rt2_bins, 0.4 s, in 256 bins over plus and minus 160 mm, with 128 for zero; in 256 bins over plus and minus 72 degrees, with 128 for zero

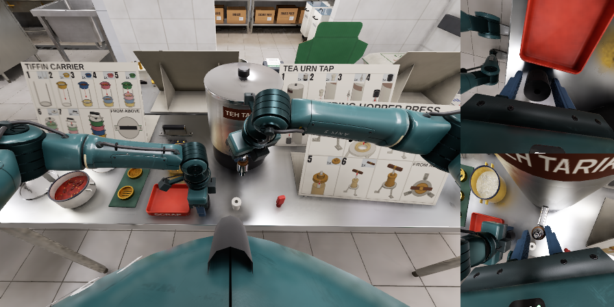R 455 -35 170, 35 17 -92, 42 -91 0, 31. L 396 85 15, 0 0 -100, 100 2 0, 58. Base. Head 0 48. Camera 108 0 562, 67 0 -74, 0 -100 0

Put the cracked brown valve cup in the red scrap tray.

0 128 128 128 128 128 128 233 128 129 168 128 127 127 120 128 128 128 128 128
